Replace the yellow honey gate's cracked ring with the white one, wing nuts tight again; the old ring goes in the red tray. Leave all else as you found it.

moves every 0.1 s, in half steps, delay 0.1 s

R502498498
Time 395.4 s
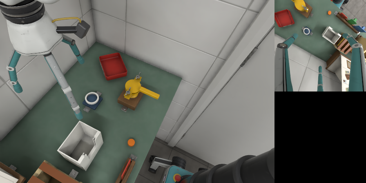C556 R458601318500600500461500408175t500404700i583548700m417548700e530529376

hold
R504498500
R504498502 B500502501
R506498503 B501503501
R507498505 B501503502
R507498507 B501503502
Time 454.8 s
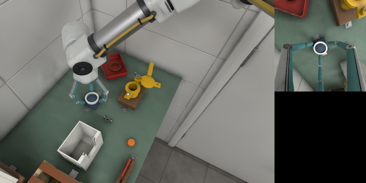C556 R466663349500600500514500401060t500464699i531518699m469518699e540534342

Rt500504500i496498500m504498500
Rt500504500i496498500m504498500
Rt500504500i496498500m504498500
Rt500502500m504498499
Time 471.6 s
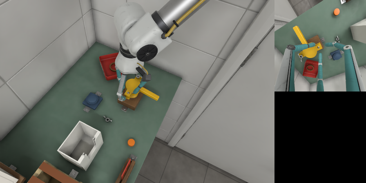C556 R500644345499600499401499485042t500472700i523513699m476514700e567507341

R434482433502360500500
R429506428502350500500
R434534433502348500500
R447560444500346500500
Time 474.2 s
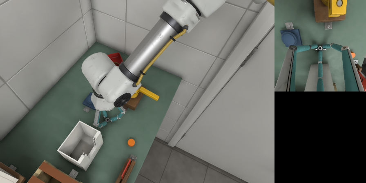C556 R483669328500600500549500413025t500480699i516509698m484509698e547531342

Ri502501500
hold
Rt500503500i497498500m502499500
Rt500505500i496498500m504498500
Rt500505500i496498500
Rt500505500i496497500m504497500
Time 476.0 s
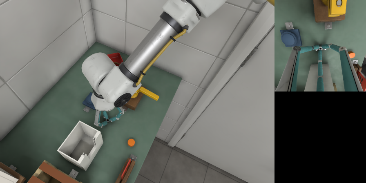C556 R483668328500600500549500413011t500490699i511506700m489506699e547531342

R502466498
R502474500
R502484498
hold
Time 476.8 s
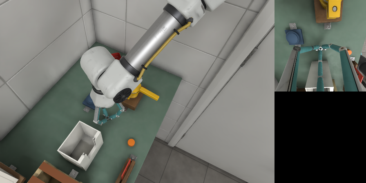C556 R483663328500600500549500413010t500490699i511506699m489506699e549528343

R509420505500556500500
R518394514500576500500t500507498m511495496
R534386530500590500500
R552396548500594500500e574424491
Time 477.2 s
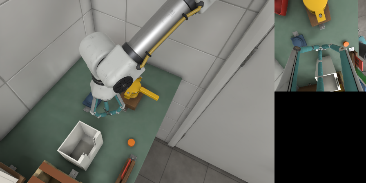C556 R484651329500600500520500402011t500490699i511506699m489507699e553522343

R568428565500594500500
R579462575498592500500
R577490572498582500500
R566508563500570500500
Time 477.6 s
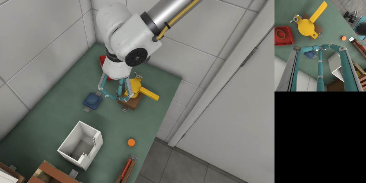C556 R494641339500600500469500405011t500490699i511506699m489507699e564510341

R545518543500550500500
R527522525500534498500
R513518511
R504510502502508500500i488495496
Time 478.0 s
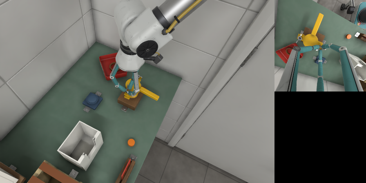C556 R501644347500600499444500417011t500490699i511506699m489507699e568506340

hold
hold
R502498496500500500500
hold
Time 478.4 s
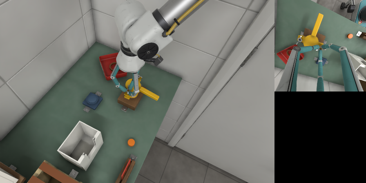C556 R502645347500600500443500418011t500490699i511506699m489507699e568507340

hold
hold
R502500498
R502502500
R502506500
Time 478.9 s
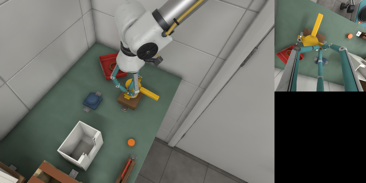C556 R502645347500600500442500418011t500490699i511506699m489507699e567507340

R502506500
R502506498
R502506498
hold
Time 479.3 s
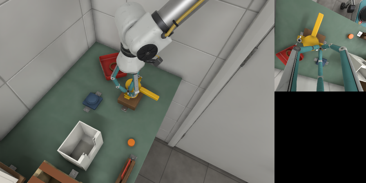C556 R502646347500600500443500418011t500490699i511506699m489507699e567507341

R502500498500508500500
R502498496500548500500
R502498496500596500500
R502498496500632500500
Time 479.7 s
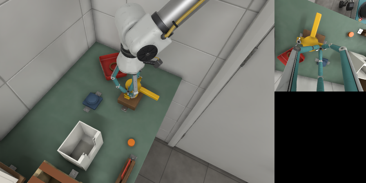C556 R502647347500600500433500426011t500490699i511506699m490508699e567508341

R502498496500650500500i486497495m510492496e504510502
R500498496502658500500i486499495m509491496
R500498496502660500500i485500495m508490496
R500500496502660500500
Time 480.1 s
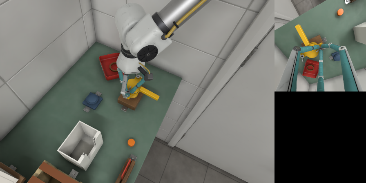C556 R502647347500600500400500497010t500490699i512504699m490509699e567508341

R500498496500660502500i485501496m508490496
R498498498500660502500e506508499
R500498498500662502500
R500498500500662500500
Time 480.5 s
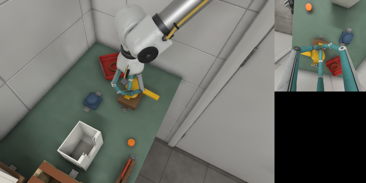C556 R501647346500600500433500574010t500490699i511504699m489508699e568509341

R500498500500662500500
R500498500500660500500
R502498500500660500500
R502498500500660500500e502512500
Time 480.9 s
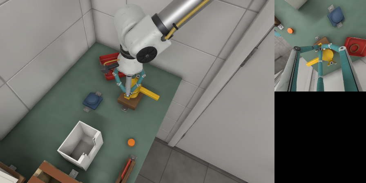C556 R501647346500600500515500599010t500490699i510505699m489507699e568510341

R504498500500654500500
R504498500500612500500
R504498500500566500500
hold
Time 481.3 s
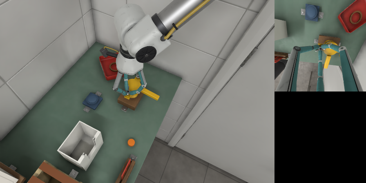C556 R501647346500600500578500562010t500490699i510505699m488507699e569511340

hold
hold
hold
R504486498t500505498i491500497m507493497
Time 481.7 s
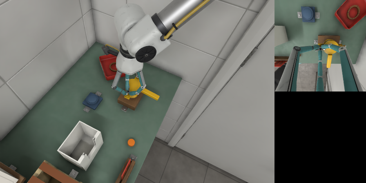C556 R501647347500600500583501556010t500490699i510505699m488506699e569511340

R504474498500494500500t500502499i497500499m503498499
R502464496500474500500t500499500i501500500m500501500
R496458496502446500500t500499500i501501500m499501500
R485466496502412500500t500497500i502502500m497502500
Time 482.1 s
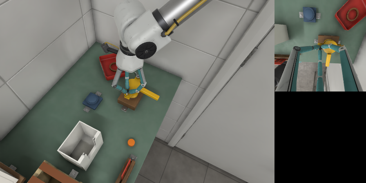C556 R501643347500600500579500561010t500490699i510505699m489506699e570510340

R473476497500384500500t500494500i505503500m495503500
R466484498500368498500t500489500i509505500m491506500
R464490498500360498500t500485500i513507500m487508500e475518507
R462494498500356500500t500483500i515509500m485509500e473522507
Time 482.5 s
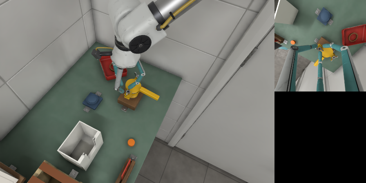C556 R497640347500600500530500596028t500480699i517510699m481511699e570509340

R462496498500356500500t500483500i516509500m485509500e475522507
R462498498500356500500t500483500i516509500m485509500
R462500498500356500500t500483500i515509500m485509500
R462502498500356500500t500483500i515509500m484509500
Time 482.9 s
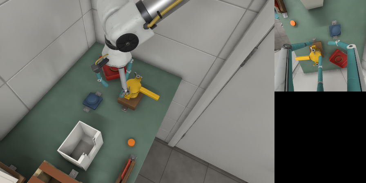C556 R491640347500600500453500588072t500458699i537521699m462522699e566512341

R464506498500358500500t500483500i515509500m484509500
R472514499500378500500t500483500i516509500m485509500
R482522498500404500500t500483500i516509500m485509500
R490528499500440500500t500483500i515509500m485509500
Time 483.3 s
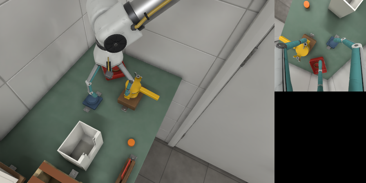C556 R485641347500600500406500535118t500435699i556532699m442533700e561515342

R493528495t500483500i515509500m485508500
R491520489t500487500
R484510482t500493500m496502500
R474502483
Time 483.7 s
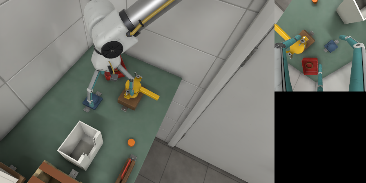C556 R483646347500600500401501516157t500415699i573542700m426543700e558517343

R467498490
R466498504
R467498514t500501500
R477498527
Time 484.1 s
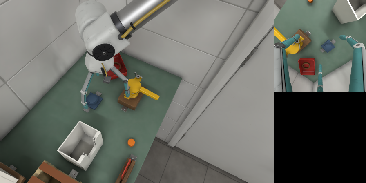C556 R478646346501600500401501516160t500411699i574542700m426543700e554520343

R486496534t500504501
R498496536t500504501
R512496537t500505501
R526496531
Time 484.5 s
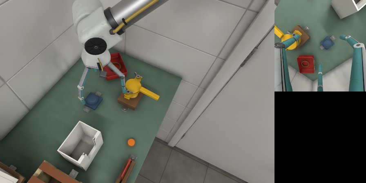C556 R476646351500600499401501517158t500414699i574542700m426543700e552521343

R537498524
R543498507t500499500
R543498493t500497500
R536498480t500496499
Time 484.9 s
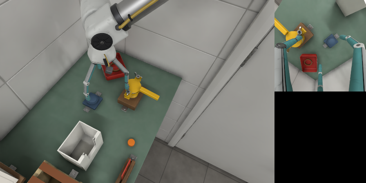C556 R480646354500600500401500516154t500420701i574542700m426543700e555519343

R529498470t500493499
R518498464t500492498
R507498459t500492498
R493498459t500493498
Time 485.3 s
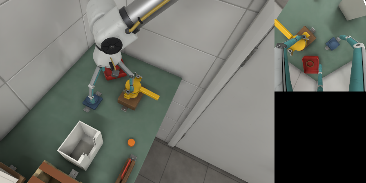C556 R484646351500600500401500516156t500417700i574542700m426543700e557517343

R481498462
R470498471
R466498484
R464496498t500502501
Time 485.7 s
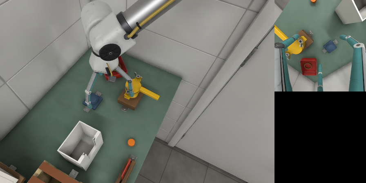C556 R481646346501600500401501515161t500409698i574542700m426543700e556518343

R465496512t500505501
R474496523t500507502
R486498532t500508502
R498498536t500507502
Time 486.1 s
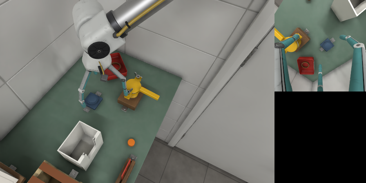C556 R476646348501600499401501516160t500411699i574542700m426543700e553521343

R510496537t500507502
R522496534
R533498526
R539498510
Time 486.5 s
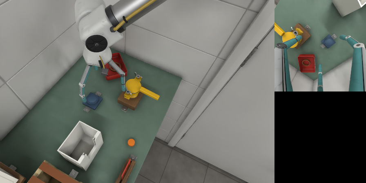C556 R477646353500600499401500517155t500419701i574542700m426543700e553521343

R540498495t500498499
R531498490t500496499
Rt500493498
Rt500491498
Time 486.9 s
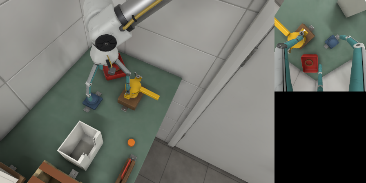C556 R482646353500600500401500516153t500422701i574542700m426543700e556518343

Rt500490497
Rt500491498
Rt500493498
R504496496t500494499
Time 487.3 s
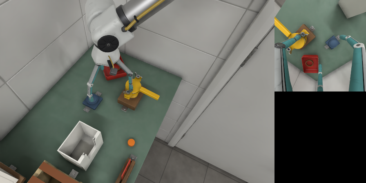C556 R483647353500600500401500516158t500414699i574542700m426543700e556518343

Rt500496499
R503496494
R509496487t500498499
R514496478
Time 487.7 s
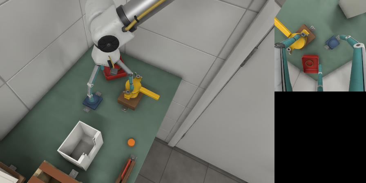C556 R483647353500600500401500516159t500412699i574542700m426543700e556518343

R511498471t500499499
R506498463
R496498462t500498500
R488498463
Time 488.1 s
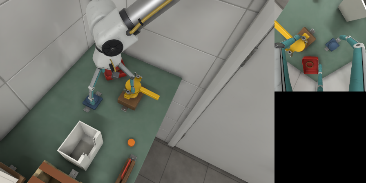C556 R484647349500600500401500515159t500413698i574542700m426543700e557517343

R476498471
R470498481t500501501
R465498494t500503501
R464496506t500504501
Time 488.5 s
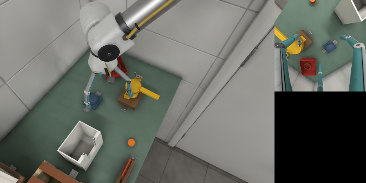C556 R481647346501600500401501515161t500409699i574542700m426543700e555519343

R470496518t500506501
R477496529t500507501
R490496535502500502500t500507501
R502496538
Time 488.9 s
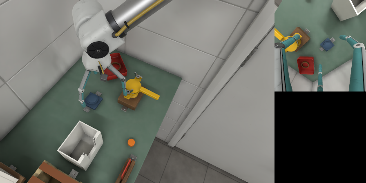C556 R476647348501600499401501516159t500412699i574542700m426543700e552521343

R516496534t500505502
R528498529
R536498518
R541498507t500498499
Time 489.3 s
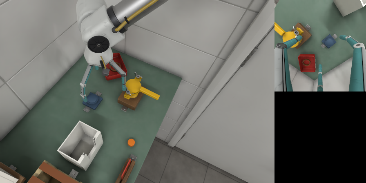C556 R477647353500600500401500516155t500419701i574542700m426543700e553521343

R539498491t500496499
R536498482t500494498
R527498471t500491498
R518498464t500490498
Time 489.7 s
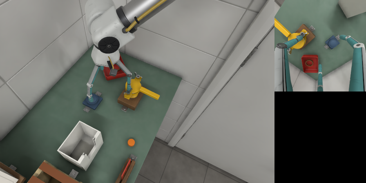C556 R483647353500600501401500516154t500421701i574542700m426543700e556518343

R503496459t500492498
R493498460t500493498
R482498464
R473498473
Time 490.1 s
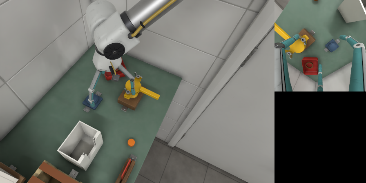C556 R484647348500600501401500515160t500410698i574542700m426543700e557517343

R466496486t500501501
R464496498t500504501
R467496510t500506502
R472496521t500507502
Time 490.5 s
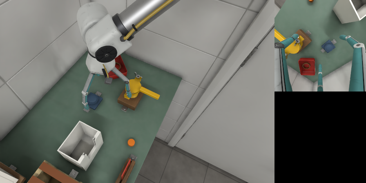C556 R479647346500600500401500516162t500408698i574542700m426543700e554520343

R481496530t500508502
R494496535t500507502
R508496535t500507502
R520496530t500507502
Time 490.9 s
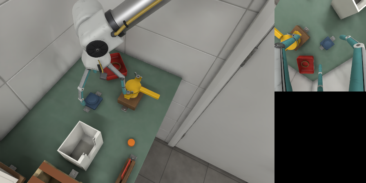C556 R476647350500600500401500516159t500413699i574542700m426543700e552521343

R525498523
R526498515t500501500
R523498509t500498499
R525498503t500496499
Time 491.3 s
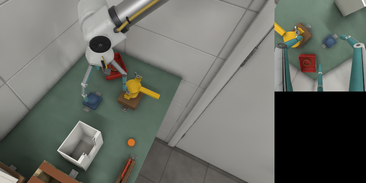C556 R478647353500600500401500516154t500421701i574542700m426543700e553520343

R526498497t500494498
R527498493t500493498
R529498487t500492498
R528498483t500489497
